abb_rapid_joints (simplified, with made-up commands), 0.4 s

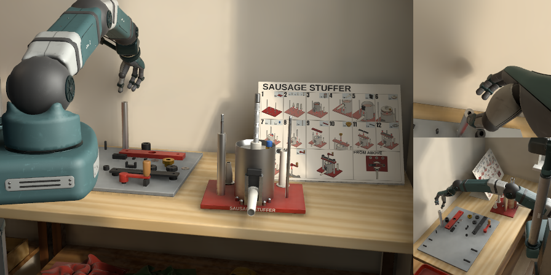R joints -74 66 39 33 34, 259 795 1076, -28 25 -93, 68 73 0, 39, tips 15 20 124, 24 74 125, 7 74 125. Torso joints 730. Base. Camera 149 -1077 1391, 19 95 -25, 98 -19 1
MoveAbsJ [-73.7,65.6,39.2,33.1,33.9], v10, fine, tool0;
g_MoveTo 39.4;
Set_thumb [15.1,19.6,124.2];
Set_index [24.1,73.8,124.9];
Set_middle [6.8,74.3,124.7];
Set_torso [730.0];
Set_base [0.0,0.0,0.0];

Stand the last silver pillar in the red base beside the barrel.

MoveAbsJ [-74.1,67.7,37.9,32.2,34.1], v50, fine, tool0;
g_MoveTo 39.6;
Set_thumb [15.2,19.4,124.2];
Set_middle [6.8,74.3,124.6];
